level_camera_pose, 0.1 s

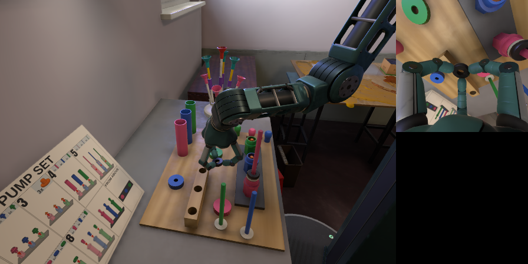R 51 448 482, -1 100 0, 23 1 -97, 30, tips 0 -26 136, 19 11 136, -18 11 136. Base. Camera 549, -1 56 83, 100 2 0
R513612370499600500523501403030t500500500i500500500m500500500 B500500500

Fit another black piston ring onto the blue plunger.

R512602367499600500525501403015t500502499i499497499m502497498
